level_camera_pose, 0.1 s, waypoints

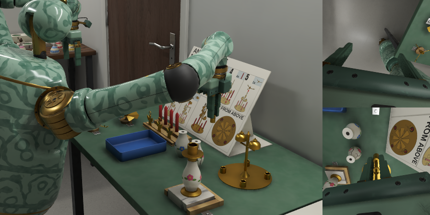R 167 487 1274, 0 100 0, 69 0 73, 14. L -349 434 1714, 0 100 0, 54 0 -84, 110. Base. Camera 636, 0 35 94, 100 -1 0
R542622569500600500569500573014 L413608679500600500554500416110 B500500500

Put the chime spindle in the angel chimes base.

R555612549500600500568500573000
